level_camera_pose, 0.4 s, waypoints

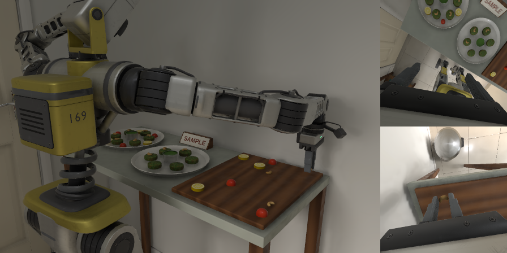R 385 404 954, 0 100 0, -59 0 -81, 25. L -339 131 1090, 6 99 14, 92 0 -39, 110. Base. Camera 462, 0 27 96, 100 0 0
R596601489500600500441500419025 L415533523506599514592500461110 B500500500

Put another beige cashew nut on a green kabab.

R563597497500600500448501414023
